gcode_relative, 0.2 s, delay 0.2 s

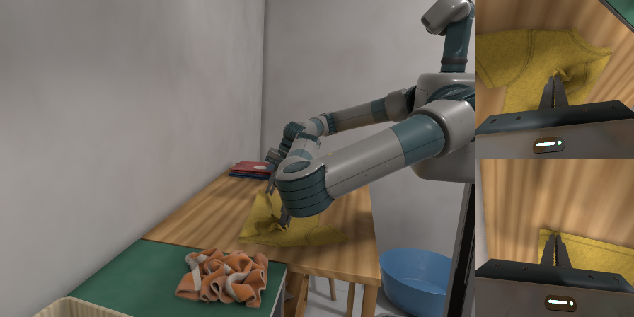R 603 -152 783, 34 -1 -94, -94 -7 -34, 5. L 494 138 786, 20 0 -98, 82 55 17, 4. Base. Camera 335 1186 1254, 28 -93 -24, -96 -29 1

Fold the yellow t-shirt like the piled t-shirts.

T1 G91 G1 X-8.3 Y-0.2 Z1.1 A0.3 B0.1 C0.0 S30.2
T2 G91 G1 X-8.2 Y-1.3 Z0.7 A-0.3 B0.8 C-0.2 S25.1
